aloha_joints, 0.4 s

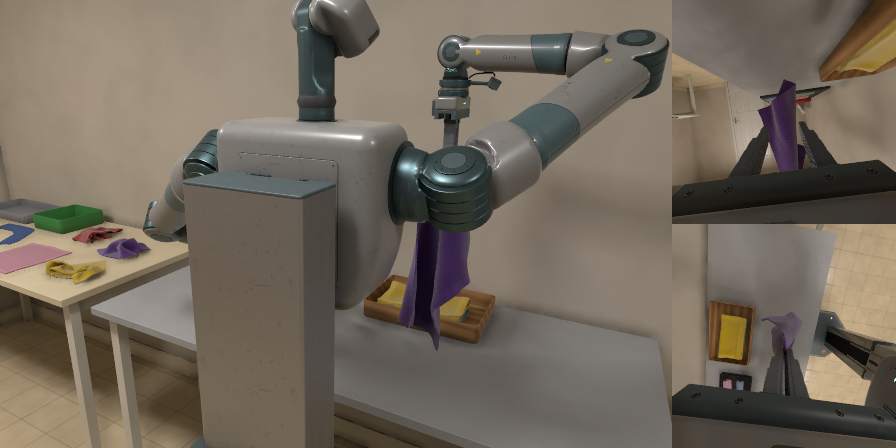R joints 122 35 -91 119 -59 92 -5, 448 -126 1338, -1 0 -100, -100 0 1, 4. L joints 35 57 -68 106 -35 40 -101, 461 106 999, 0 -98 -21, 100 0 0, 55. Torso joints 859. Base. Camera -666 -417 1532, 85 45 -28, 47 -88 1
[0.614, 0.989, -1.194, 1.858, -0.607, 0.694, -1.763, 0.43, 2.124, 0.613, -1.591, 2.082, -1.027, 1.608, -0.094, 0.03, 0.859, 0.000, 0.000, 0.000]

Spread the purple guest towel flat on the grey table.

[0.614, 0.989, -1.194, 1.858, -0.607, 0.693, -1.763, 0.43, 2.124, 0.613, -1.590, 2.082, -1.027, 1.608, -0.095, 0.03, 0.859, 0.000, 0.000, 0.000]
